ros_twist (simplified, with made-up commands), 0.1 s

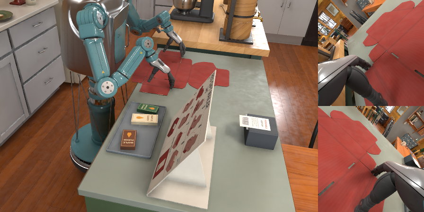R 393 -154 21, -11 1 -99, 99 -4 -11, 96, tips 15 -12 123, 21 106 124, 4 106 125. L 407 248 22, -12 1 -99, -99 3 12, 96, tips 15 12 123, 21 -106 124, 4 -106 125. Base. Camera 582 -1424 739, -12 82 -56, 98 17 4

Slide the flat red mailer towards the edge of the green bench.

right_twist: {linear: {x: 0.008, y: 0.000, z: -0.004}, angular: {x: 0.00, y: 0.00, z: 0.00}}
right_gripper: {position: 0.096}
right_thumb: {thumb_x: 0.000, thumb_y: 0.000, thumb_z: 0.000}
right_index: {index_x: 0.000, index_y: 0.000, index_z: 0.000}
right_middle: {middle_x: 0.000, middle_y: 0.000, middle_z: 0.000}
left_twist: {linear: {x: 0.009, y: -0.005, z: -0.002}, angular: {x: 0.00, y: 0.00, z: 0.00}}
left_gripper: {position: 0.096}
left_thumb: {thumb_x: 0.000, thumb_y: 0.000, thumb_z: 0.000}
left_index: {index_x: 0.000, index_y: 0.000, index_z: 0.000}
left_middle: {middle_x: 0.000, middle_y: 0.000, middle_z: 0.000}
cmd_vel: {linear: {x: -0.011, y: 0.001}, angular: {z: 0.00}}
